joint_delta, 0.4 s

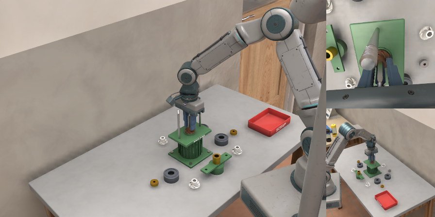R joints -6 31 37 106 -24 51 -58, 465 272 921, 0 0 -100, 92 38 0, 21. Torso joints 481. Camera -646 733 1719, 82 -26 -51, -34 -94 -6

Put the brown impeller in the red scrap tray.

R513475515486521535482479
